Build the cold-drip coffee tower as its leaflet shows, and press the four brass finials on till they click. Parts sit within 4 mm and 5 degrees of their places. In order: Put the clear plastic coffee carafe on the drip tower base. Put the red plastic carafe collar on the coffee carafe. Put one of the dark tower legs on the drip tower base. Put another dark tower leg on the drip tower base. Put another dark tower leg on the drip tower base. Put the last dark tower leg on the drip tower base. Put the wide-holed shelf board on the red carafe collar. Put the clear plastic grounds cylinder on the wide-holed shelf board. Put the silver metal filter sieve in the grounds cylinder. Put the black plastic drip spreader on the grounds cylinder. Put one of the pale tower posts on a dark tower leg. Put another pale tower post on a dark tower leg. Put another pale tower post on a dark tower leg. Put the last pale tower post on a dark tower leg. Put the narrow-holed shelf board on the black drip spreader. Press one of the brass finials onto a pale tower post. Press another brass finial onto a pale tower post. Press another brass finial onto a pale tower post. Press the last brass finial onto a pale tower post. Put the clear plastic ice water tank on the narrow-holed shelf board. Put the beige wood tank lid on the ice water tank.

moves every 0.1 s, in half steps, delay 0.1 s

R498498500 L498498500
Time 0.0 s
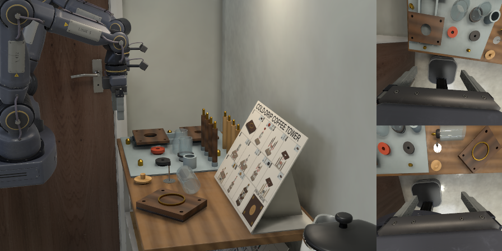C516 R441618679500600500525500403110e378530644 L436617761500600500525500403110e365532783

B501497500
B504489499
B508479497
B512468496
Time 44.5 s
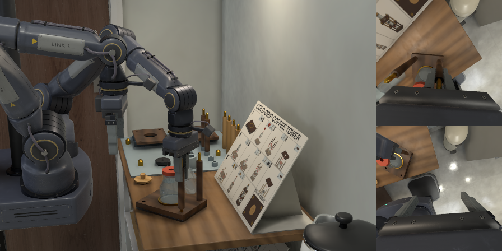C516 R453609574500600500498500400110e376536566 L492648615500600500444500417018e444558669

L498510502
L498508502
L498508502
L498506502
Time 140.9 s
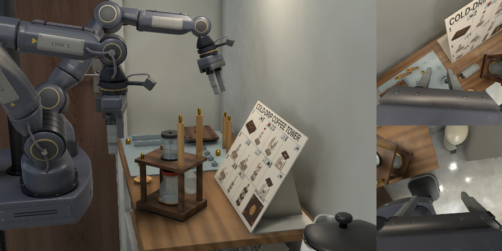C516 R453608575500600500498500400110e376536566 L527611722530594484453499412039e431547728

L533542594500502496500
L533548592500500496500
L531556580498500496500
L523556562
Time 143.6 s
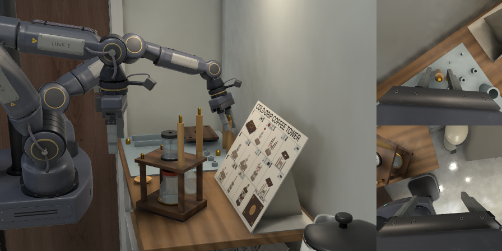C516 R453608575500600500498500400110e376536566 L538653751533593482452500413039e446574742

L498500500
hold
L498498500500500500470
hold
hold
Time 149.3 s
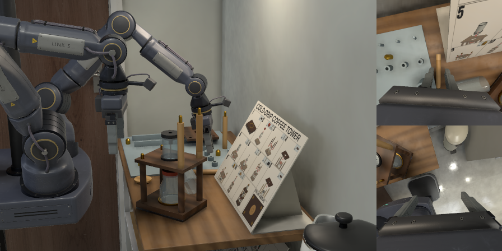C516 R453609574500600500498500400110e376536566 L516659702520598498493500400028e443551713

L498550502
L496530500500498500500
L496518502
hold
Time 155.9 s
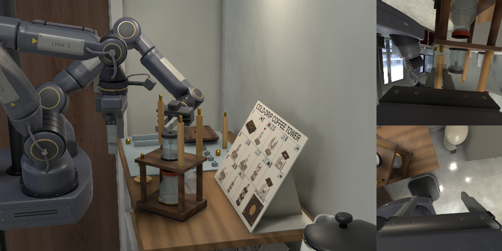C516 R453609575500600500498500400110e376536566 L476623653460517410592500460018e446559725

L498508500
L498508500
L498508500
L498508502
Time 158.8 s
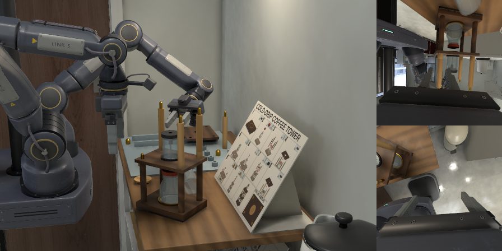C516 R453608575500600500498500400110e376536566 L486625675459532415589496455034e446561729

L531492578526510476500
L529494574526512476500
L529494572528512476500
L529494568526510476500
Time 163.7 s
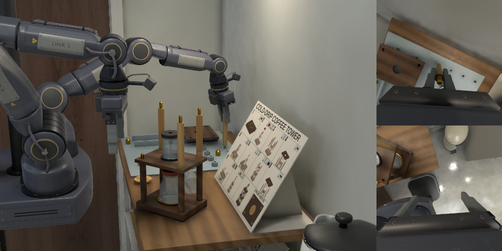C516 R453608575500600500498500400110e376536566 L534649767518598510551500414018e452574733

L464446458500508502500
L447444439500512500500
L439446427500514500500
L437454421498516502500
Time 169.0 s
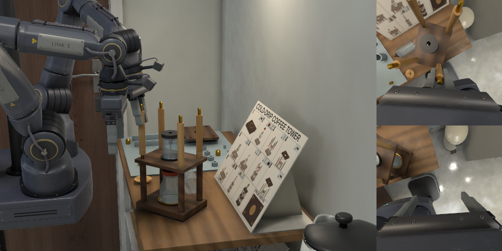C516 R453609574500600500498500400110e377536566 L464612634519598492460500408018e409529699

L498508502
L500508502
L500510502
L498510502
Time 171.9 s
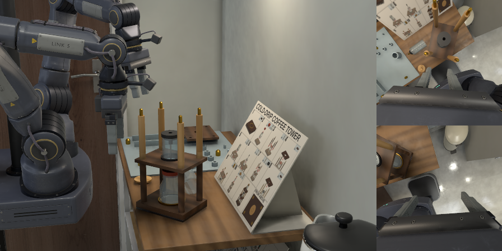C516 R453609574500600500498500400110e377536566 L463596652518598491453500412045e399528711

L523524608504516502505
L523528604504516502500
L523530604504516502505
L523532604504518502500
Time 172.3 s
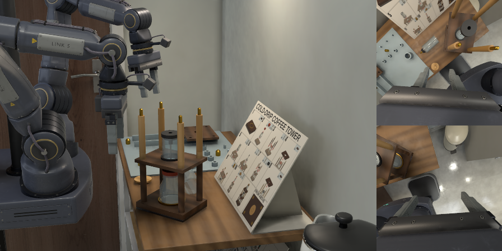C516 R453608575500600500498500400110e377536566 L469601676515599491443501418055e394529719

L525534606504520502505
L523534604504520502500
L523536602504520502504
L525538604504520502500
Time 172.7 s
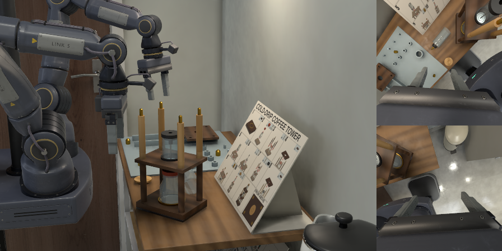C516 R453608575500600500498500400110e377536566 L474609699512599491431502427064e394530723

L525538600504520502500
L523540600506520502500
L523542602506520502500
L525542602504520502500
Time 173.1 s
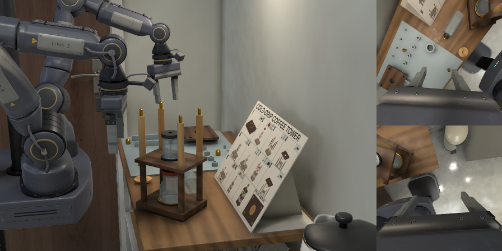C516 R453608575500600500498500400110e377536566 L480618721508599493421502439064e401532726

L525542602504520502500
L523542600506520502500
L523544600506520502500
L525546596504520502500
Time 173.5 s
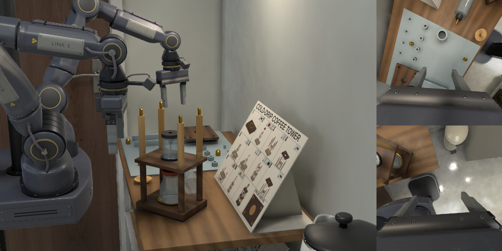C516 R453608575500600500498500400110e376536566 L485627743505600495413502451064e411537731

L525548598504520502500
L523548596504518502500
L523550596504518500500
L525552594504516500500
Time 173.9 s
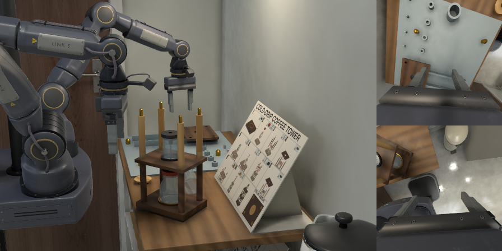C516 R453608575500600500498500400110e376536566 L491638764502600496406501465064e422546739

L525554590504514500500
L523558590504514500500
L523560586504514500500
L519562574504512500500
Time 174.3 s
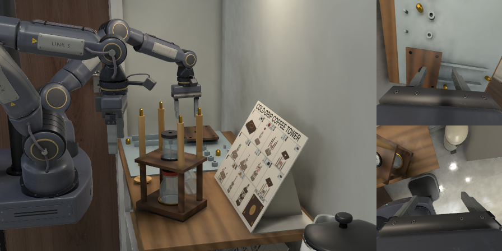C516 R453608575500600500498500400110e376536566 L496651785501600498403500476064e432561748

L515560556502508500500
L510554532502504500500
L504542512502502500500
L502524500
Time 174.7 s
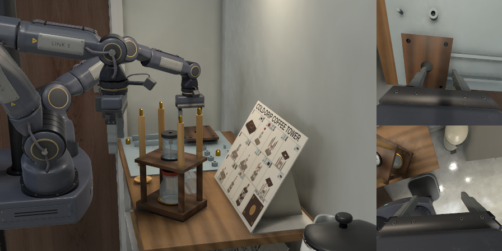C516 R453608575500600500498500400110e376536566 L499664795500600499402500481064e438577754

L500512498
hold
hold
hold
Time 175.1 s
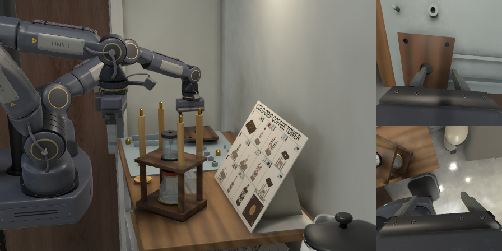C516 R453608575500600500498500400110e376536566 L499667795500600500402500481064e439580754

hold
hold
L500498496
hold
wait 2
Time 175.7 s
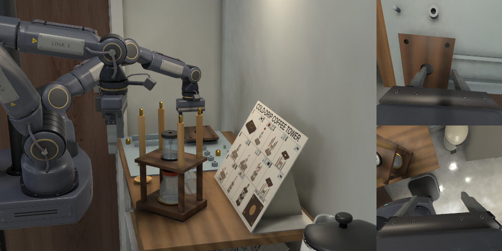C516 R453608575500600500498500400110e376536566 L500666795500600500402500481064e439579754

L494508500
L490520500
L490524498
L496518500
L498514500
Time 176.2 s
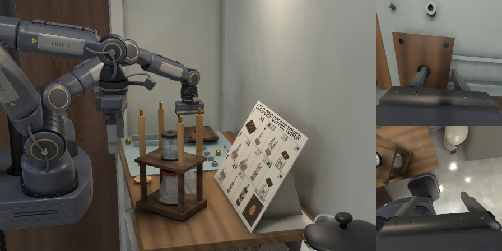C516 R453608575500600500498500400110e376536566 L498670795500600500402500481064e439580755

L498508500
hold
hold
L498498498500500500474
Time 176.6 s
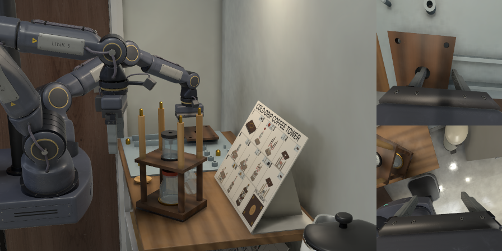C516 R453608575500600500498500400110e376536566 L498672795500600500402500481064e439581755

hold
hold
hold
hold
hold
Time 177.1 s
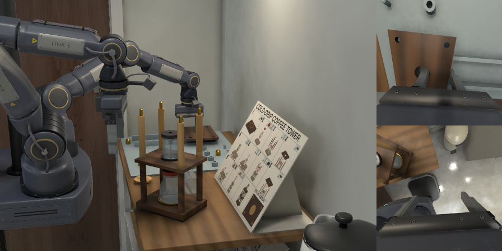C516 R453608575500600500498500400110e376536566 L498672795500600500402500481049e439581755

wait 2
L498480498
L498460494
L496438476502496498500
L492428452500494498500
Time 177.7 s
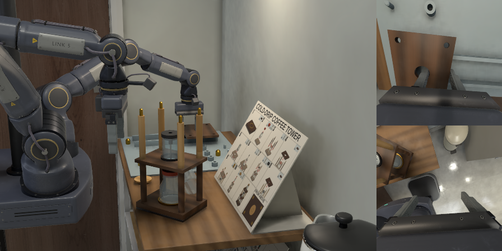C516 R453608575500600500498500400110e376536566 L498669795500600500402500481049e439579754

L491424432500492500500
L491430420500490500500
L489432414500490500500e478426452
L487434410498490500500
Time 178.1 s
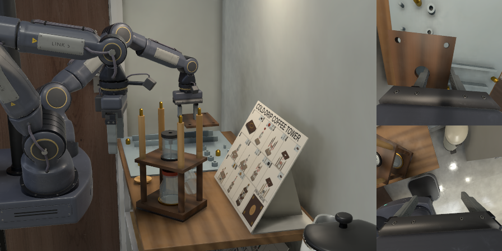C516 R453608575500600500498500400110e376536566 L497654782501600501403501475049e433563747

L487436408498488500500
L487440408500488502500
L489442408500488502500
L489444408500488500500
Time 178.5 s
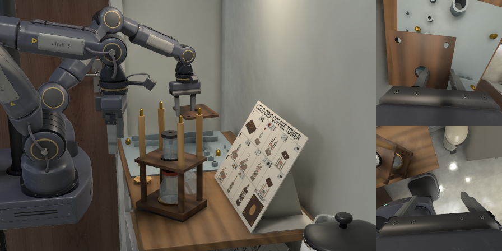C516 R453608575500600500498500400110e376536566 L494640762500600500406500467049e427549737

L487444408500486500500
L487446408498486500500
L487446404498486500500
L487448406500486500500
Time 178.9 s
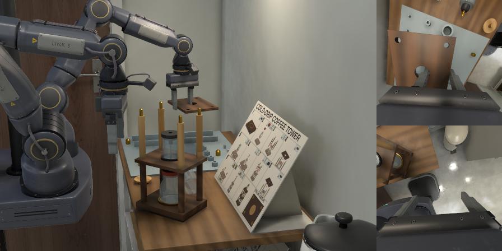C516 R453608575500600500498500400110e377536566 L492629742500600500410500457049e420540729

L487448406500486500500
L487448402500486500500
L487452402498484500500
L487454404498484500500
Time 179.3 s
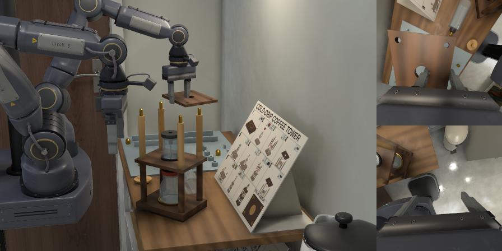C516 R453608575500600500498500400110e377536566 L489618721500600501415500448049e415535722

L487452404500486500500
L487454402500486500500
L487456402500486500500
L485456400500486500500
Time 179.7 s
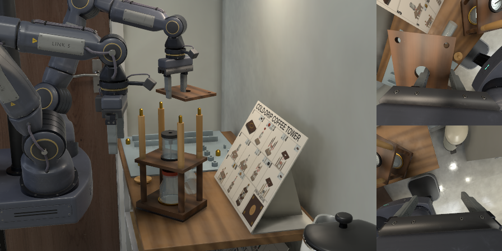C516 R453609575500600500498500400110e377536566 L487608700500600500421500438049e412532717

L485458404500486500500
L487460402498486500500
L487462398498486500500
L485464400500488500500
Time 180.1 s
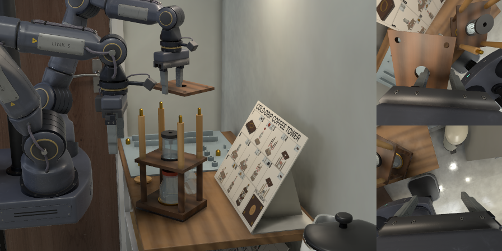C516 R453609575500600500498500400110e377536566 L484599678500600500429500430049e413531709

L485464398500488498500
L485468400500488498500
L485474398500488500500
L487480398498490500500
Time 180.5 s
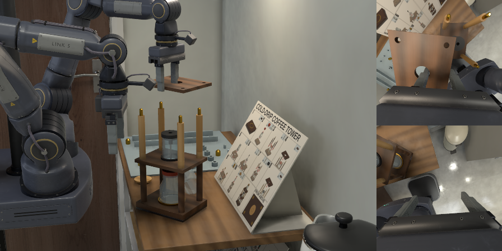C516 R453609574500600500498500400110e377536566 L482592656500600501436501423049e416532699

L487488398498492500500e515512432
L485498406500492500500e513516432
L487516424500492498500
L491532446
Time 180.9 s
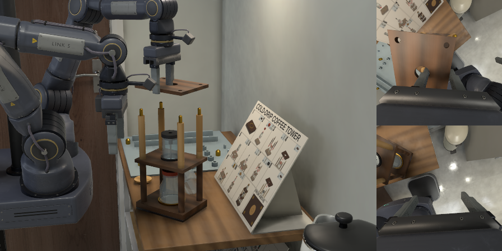C516 R453609574500600500498500400110e377536566 L479589634500600500442500419049e420534685

L494538472498498500500
L496538490500498500500
L498526500
L498512502
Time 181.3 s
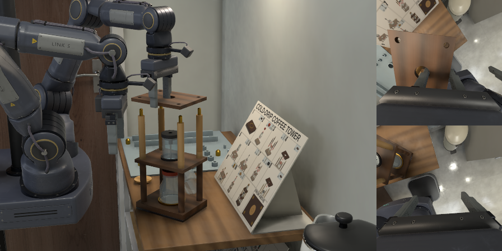C516 R453609574500600500498500400110e377536566 L478597625500600500444500417049e422536680

L498506504
hold
hold
L498498502
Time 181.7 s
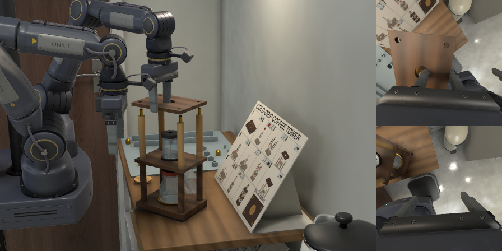C516 R453609574500600500498500400110e377536566 L478599626500600500444500417049e422536680

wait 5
L496498504
L496498506
hold
hold
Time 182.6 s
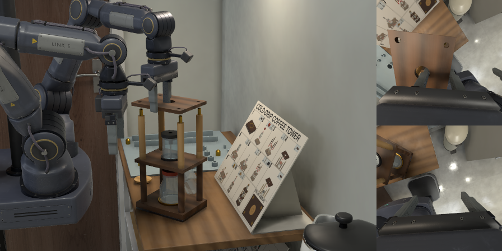C516 R453609574500600500498500400110e377536566 L478600626500600500444500417049e422536680

hold
L500500502
L502504502500498498500
L504506502500496498500
L502506502
L500508502
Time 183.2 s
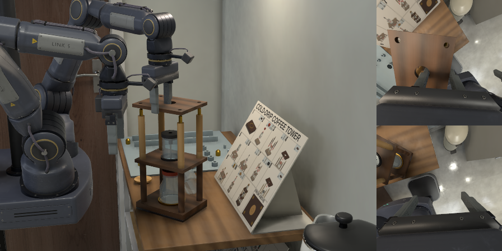C516 R453609574500600500498500400110e377536566 L479601626501600500445501416049e422536680

L498510504
L498508504
L498508502
L498508502
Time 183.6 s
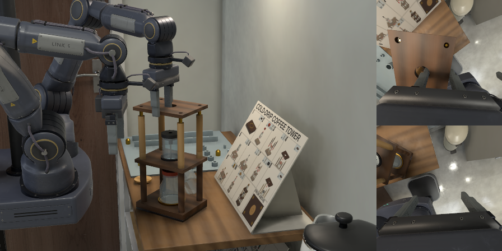C516 R453609574500600500498500400110e377536566 L479603626501600500445501416049e422537680

L498510502
L498508502
L496508502
L496508502
